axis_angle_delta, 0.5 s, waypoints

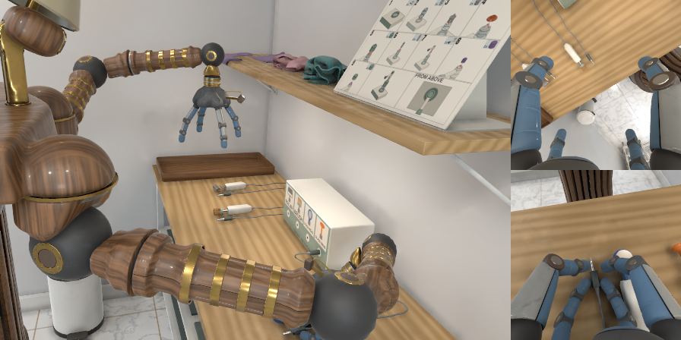R 594 -218 825, -59 25 -77, 77 44 -46, 33, tips 0 -28 177, 26 0 176, 1 25 176, -26 -2 175. L 639 451 1147, 0 0 -100, 0 -100 0, 195, tips 0 110 179, 110 0 179, 0 -110 179, -110 0 179. Base. Camera 27 -926 1559, 48 81 -34, 87 -49 5

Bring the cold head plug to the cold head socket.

right position: -0.1 0.0 -0.1; rotation: -0.15 -0.90 0.41 0.2; gripper: 4.7; thumb: 0.0 -0.3 0.2; index: 0.5 0.0 0.2; middle: -0.1 1.1 0.5; ring: -0.9 0.3 0.5
left position: 0.0 0.0 0.0; rotation: 0.36 -0.93 0.03 0.1
base: 0.0 0.1 0.0
